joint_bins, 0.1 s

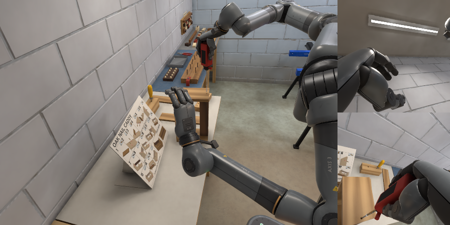R joints 81 62 -66 127 57 -95 95, 553 -91 505, 6 -2 -100, 96 -26 6, 35, tips 17 20 123, 26 72 125, 6 72 124, -14 66 120. L joints -27 41 0 121 15 48 25, 460 294 504, 85 -51 8, 12 3 -99, 41, tips 17 -18 123, 26 -76 125, 6 -76 124, -15 -77 121. Torso joints 904. Base. Camera 77 811 892, 52 -64 -57, -81 -58 -8

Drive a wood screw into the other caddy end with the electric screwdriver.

127 128 128 129 128 128 129 55 128 128 128 128 128 128 128 128 128 128 128 128 128 128 128 128 128 128 128 111 128 128 128 128 128 128 128 128 128 128 128 128 128 128 128 128
